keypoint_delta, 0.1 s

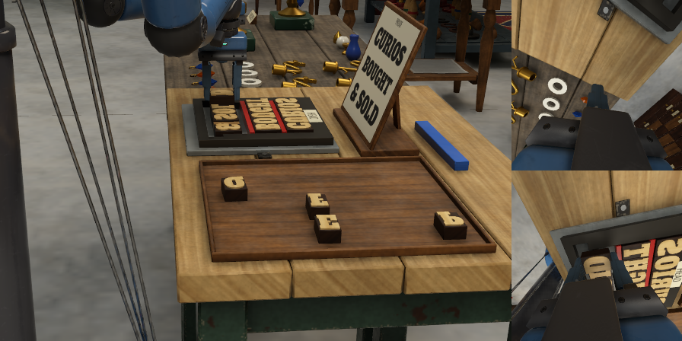R -60 484 1674, 0 100 0, 99 0 11, 49. L -68 455 1869, 0 100 0, -91 0 -41, 0. Base. Camera 536, 1 36 93, 100 -2 0

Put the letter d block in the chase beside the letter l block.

R501504497509501501489501499 L500500500 B500500500
